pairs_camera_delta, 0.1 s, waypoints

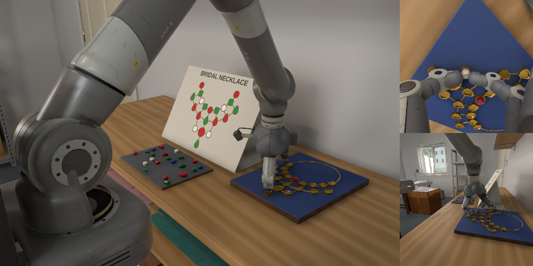R 198 135 1006, 5 91 42, 28 -42 86, 8, tips 0 -18 158, 30 115 165, 0 14 161, -30 114 165. Camera 1324, -3 -93 -36

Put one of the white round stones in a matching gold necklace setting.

position x=+0 y=+0 z=+0 rotation rx=+0.0 ry=+0.0 rz=+0.0 grip=+4 thumb thumb_x=+0 thumb_y=-3 thumb_z=+0 index index_x=+0 index_y=+1 index_z=+0 middle middle_x=+0 middle_y=+2 middle_z=+0 ring ring_x=+0 ring_y=+0 ring_z=+0
